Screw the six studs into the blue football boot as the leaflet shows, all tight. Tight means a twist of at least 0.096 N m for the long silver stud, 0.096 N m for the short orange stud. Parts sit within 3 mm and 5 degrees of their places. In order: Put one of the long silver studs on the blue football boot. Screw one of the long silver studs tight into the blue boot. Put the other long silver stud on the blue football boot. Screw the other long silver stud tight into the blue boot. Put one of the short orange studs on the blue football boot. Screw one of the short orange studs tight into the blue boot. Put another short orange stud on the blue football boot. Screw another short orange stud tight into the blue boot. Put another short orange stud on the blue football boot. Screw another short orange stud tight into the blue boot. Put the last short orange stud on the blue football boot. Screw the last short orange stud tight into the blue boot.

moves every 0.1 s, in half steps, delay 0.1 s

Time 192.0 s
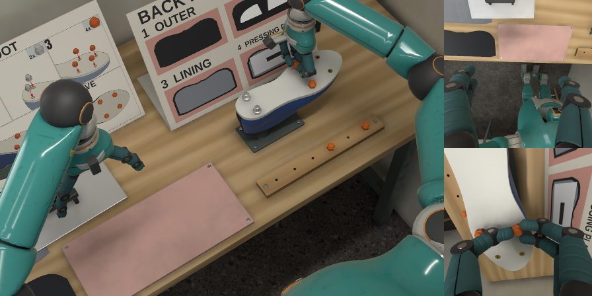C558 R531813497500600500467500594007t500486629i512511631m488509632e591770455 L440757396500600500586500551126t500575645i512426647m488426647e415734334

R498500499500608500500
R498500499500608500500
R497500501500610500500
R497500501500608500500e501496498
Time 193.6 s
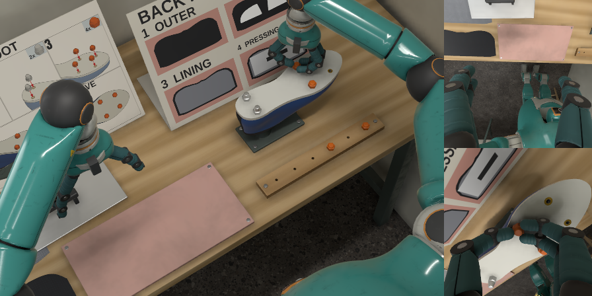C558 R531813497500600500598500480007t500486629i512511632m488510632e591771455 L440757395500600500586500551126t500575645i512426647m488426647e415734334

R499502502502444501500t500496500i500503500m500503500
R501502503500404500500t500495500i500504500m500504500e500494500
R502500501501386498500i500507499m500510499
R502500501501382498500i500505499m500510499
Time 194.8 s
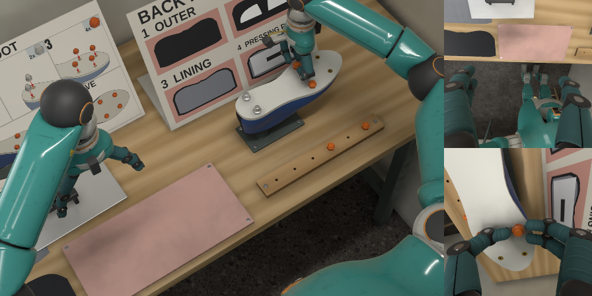C558 R531813497500600500454500589020t500481629i512519630m488518631e591770455 L440758396500600500586500551126t500575645i512426647m488426647e415734334

R501498503500384500500
R501500503500384500500
R500500500500384500500
R500502500500384500500e500494500
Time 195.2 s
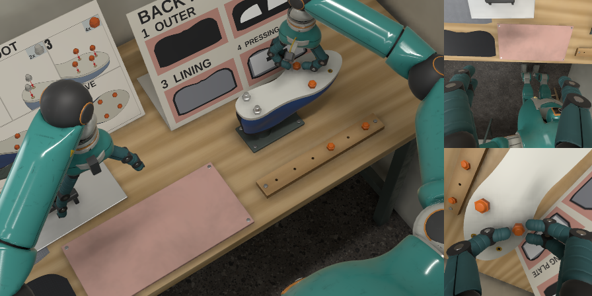C558 R531813497500600500405500532020t500481629i512519630m488518630e591770455 L440758396500600500586500551126t500575645i512426647m488426647e415734334

R499500502502384501500
R499498502502384501500
R500500500500384500500
R500502500500384500500
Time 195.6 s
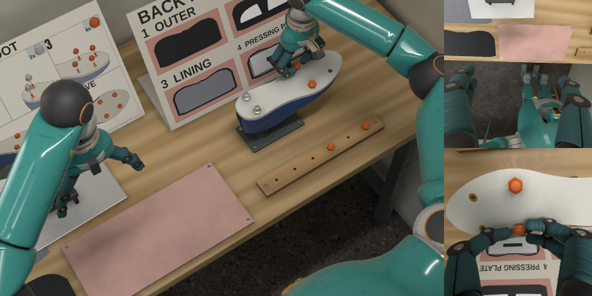C558 R531813497500600500421500439020t500481629i512519630m488518630e592769455 L440758395500600500586500551126t500575645i512426647m488426647e415734334

R500502500500384500500e500494500
R498500499501384498500
R499498502502384501500
R498500499502392501500
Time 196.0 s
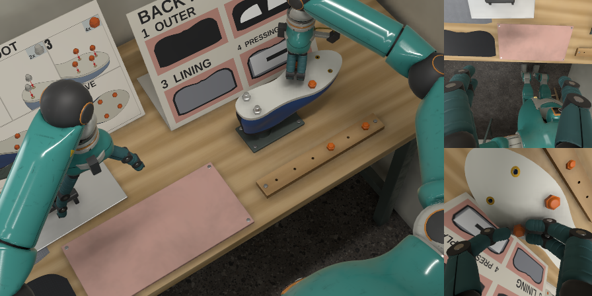C558 R531813497500600500495500400020t500481629i512519630m488518630e591769455 L440758395500600500586500551126t500575645i512426647m488426647e415734334

R500500500500432500500
R500500500500476500500
hold
hold
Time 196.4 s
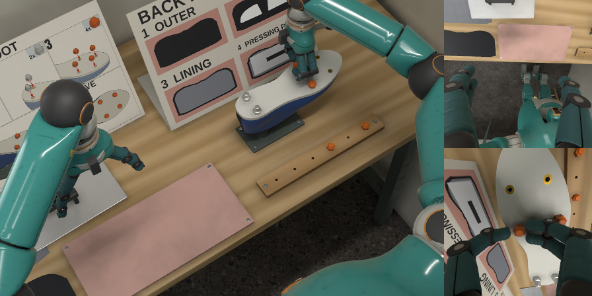C558 R531813498500600500536500407020t500481629i512519630m488518630e591769455 L440758396500600500586500551126t500575645i512426647m488426647e415734334

R500500500500464500500t500503500i500496500m500496500
R498500499500434500500t500504500i500495500m500495500
R498500499500450500500t500504500i500495500m500495500
Rt500503500i500495500m500495500
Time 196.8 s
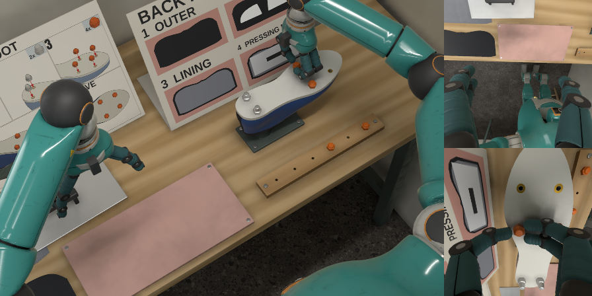C558 R531813497500600500557500418015t500483629i512516631m488516631e591769455 L440758396500600500586500551126t500575645i512426647m488426647e415734334

Rt500503500i500495500m500495500
R500500500500502500500t500503500i500495500m500495500
R500500500500504500500t500499500i500499500m500495500
R500500500500506500500m500494500
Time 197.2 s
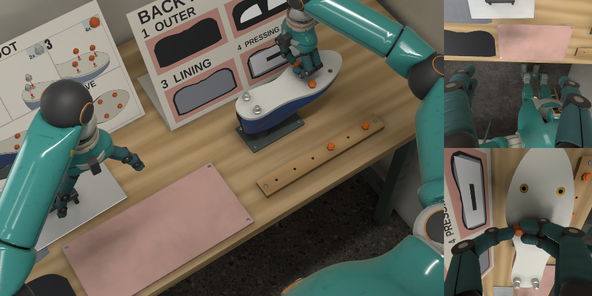C558 R531813497500600500563500423008t500486630i512511631m488511631e591769455 L440757395500600500586500551126t500575645i512426647m488426647e415734334

R500502500500512500500i500501499m500494499e500492500
R499502502500522500500t500502499i500498499m500498498
R499502502500558500500t500504498i500496498m500497497
R499502502500594500500t500506497i500495498m500495496
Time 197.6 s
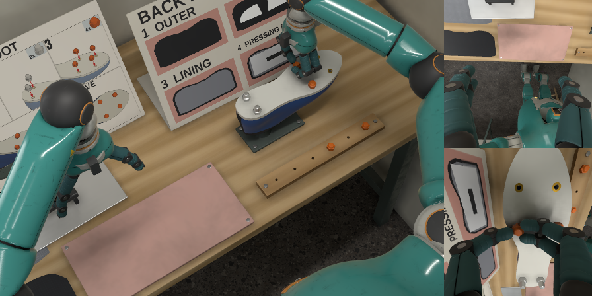C558 R531813497500600500556500417008t500485630i512511631m488509632e591768454 L440757395500600500586500551126t500575645i512426647m488426647e415734334

R499502502500612500500i500495498
R501502503498614499500
R501502503498614499500e500498500
R502502501500612500500
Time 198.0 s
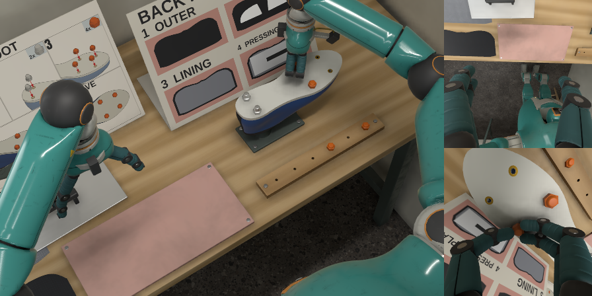C558 R531813497500600500482500402007t500486629i512511630m488510632e591769455 L440758395500600500586500551126t500575645i512426647m488426647e415734334

R502500501500614500500
R502500501500614500500
R500500500500614500500
R500500500500614500500e503496499
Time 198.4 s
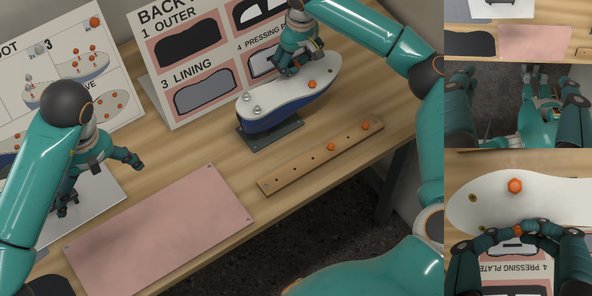C558 R531813497500600500414500448007t500486629i512511631m488510632e591769455 L440757396500600500586500551126t500575645i512426647m488426647e415734334

R500500500500614500500
R501500498500612500500
R501500498499612502500
R501500498499614502500
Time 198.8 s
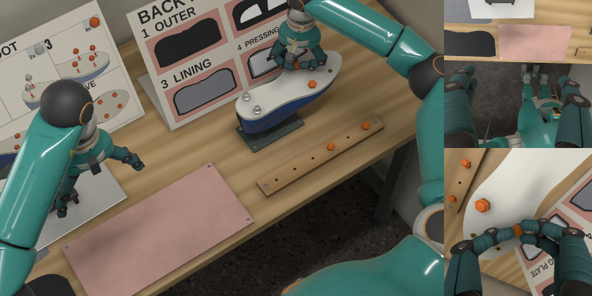C558 R531813497500600500405500530007t500486629i512511631m488510632e591769455 L440758396500600500586500551126t500575645i512426647m488426647e415734334

R500500500498614499500e501498498
R498500499498614499500
R498500499500614500500
R498500499500614500500
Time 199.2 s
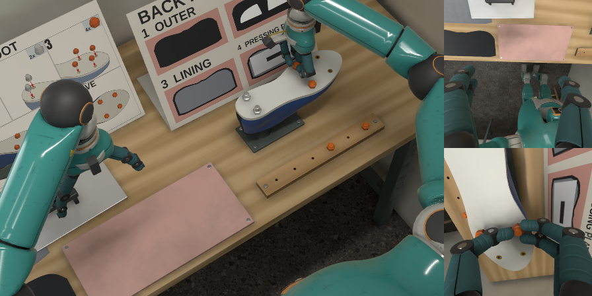C558 R531813497500600500470500595007t500486629i512511631m488510632e591769455 L440758396500600500586500551126t500575645i512426647m488426647e415734334

R498500499500614500500
R498500499500614500500e500496500
R498500499500614500500
R497500501500614500500
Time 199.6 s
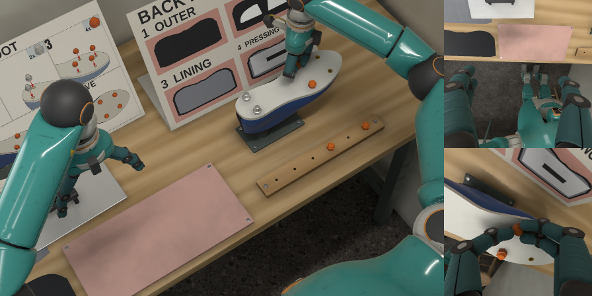C558 R531813497500600500543500590007t500486629i512511631m488510632e591770455 L440758396500600500586500551126t500575645i512426647m488426647e415734334

R497500501500614500500
R497500501500614500500t500505498i500494497m500495497
R497500501499612502500e500498500
R499500502500606500500
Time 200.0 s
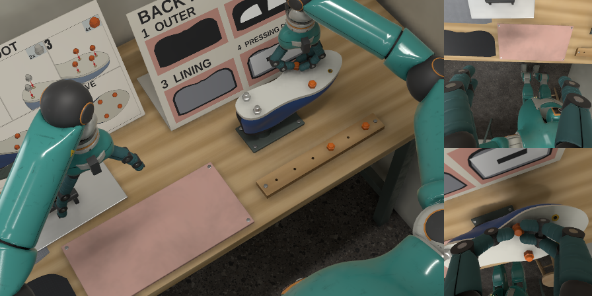C558 R531813497500600500596500527007t500486629i512511631m488510632e591771455 L440757395500600500586500551126t500575645i512426647m488426647e415734334

R499500502500566500500
R499500502500524500500
hold
hold
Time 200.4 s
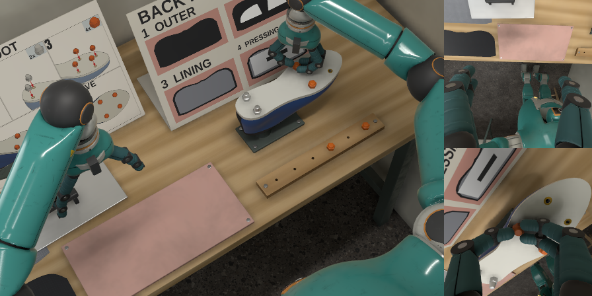C558 R531813497500600500597500477007t500486629i512511631m488510632e591771455 L440758395500600500586500551126t500575645i512426647m488426647e415734334

R499500502500498500500t500504498i500495497m500496498
R499500502500494500500t500501499i500498499m500499499
R499500502500490500500t500499500i500501500m500501500
R499502502500480500500t500498500i500502500m500502500
R499502502500444500500t500496500i500503500m500504500
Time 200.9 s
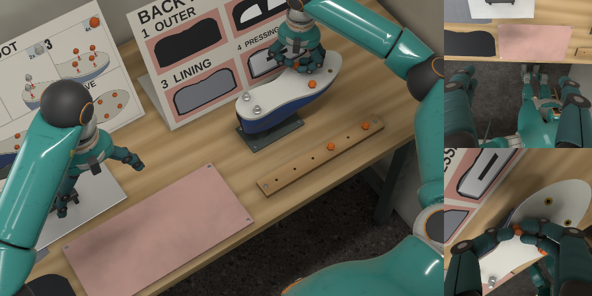C558 R531813497500600500598500480008t500486629i512512631m488510632e591771455 L440758395500600500586500551126t500575645i512426647m488426647e415734334

R500500500500406500500t500495500i500505500m500505500
R502500501500388500500i500506500m500509499e504492499
R502502501500382500500i500504500m500508499
R500500500500384500500m500504499
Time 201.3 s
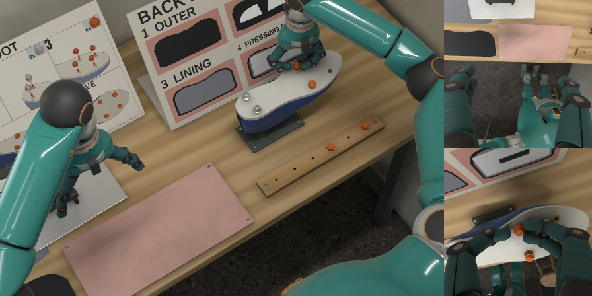C558 R531813497500600500592500539018t500481629i512517631m488516631e591770455 L440758395500600500586500551126t500575645i512426647m488426647e415734334

R501500498502384501500m500500499
R503500499500384500500m500499500
R502500501500384500500m500499500
R500500500500384500500e503492499
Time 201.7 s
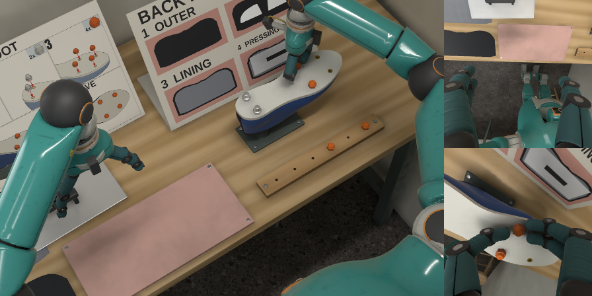C558 R531813497500600500539500592021t500480629i512518631m488519630e591770455 L440757395500600500586500551126t500575645i512426647m488426647e415734334

R500500500500382500500m500499500
R500498500500384500500
R502502501500384500500
R502500501502384501500
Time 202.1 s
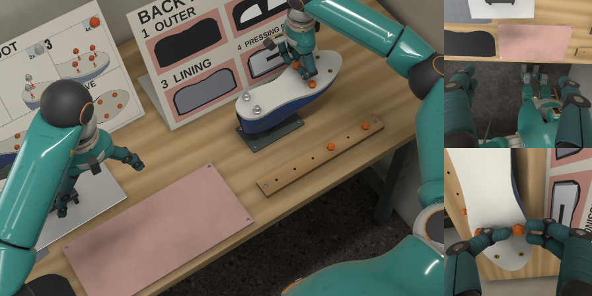C558 R531813497500600500454500589021t500480629i512518631m488519630e591769455 L440757396500600500586500551126t500575645i512426647m488426647e415734334

R502500501502384501500e502494501
R499500502500384500500
R499500502500384500500
R500502500500384500500
